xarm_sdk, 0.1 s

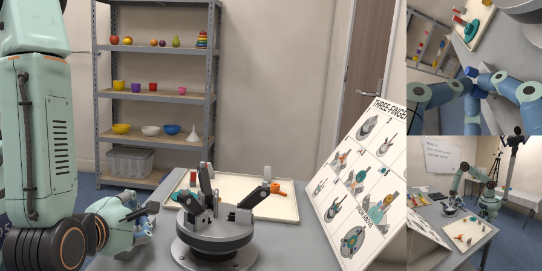R 357 -40 51, 9 96 -28, -2 -28 -96, 9, tips 0 -10 145, 13 5 146, -13 5 146. Base. Camera 595 -646 372, -18 95 -24, 98 20 4
arm.set_servo_cartesian([357.5, -40.5, 51.3, -106.0, -0.4, -5.2])
arm.set_gripper_position(57)
arm.move_thumb(0.0, -10.5, 144.5)
arm.move_index(12.8, 5.2, 145.8)
arm.move_middle(-12.9, 5.2, 145.7)
base.move(0.0, 0.0, 0.0)

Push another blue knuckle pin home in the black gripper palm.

arm.set_servo_cartesian([357.4, -40.5, 65.2, -106.6, -1.3, -4.7])
arm.set_gripper_position(0)
arm.move_thumb(0.0, -9.7, 144.7)
arm.move_index(6.4, 4.4, 142.9)
arm.move_middle(-6.7, 4.3, 142.9)
